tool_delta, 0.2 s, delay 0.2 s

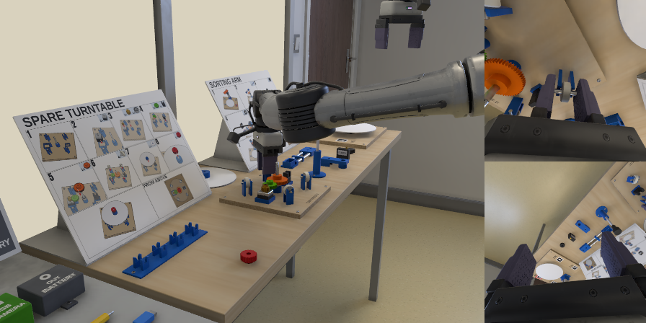R 404 42 1198, 0 100 0, -93 0 -36, 94. L 65 363 1157, 0 100 0, -27 0 96, 29. Base. Camera 1217, 0 29 96, 100 1 0

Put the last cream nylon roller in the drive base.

L500500511500500500487 B500500500
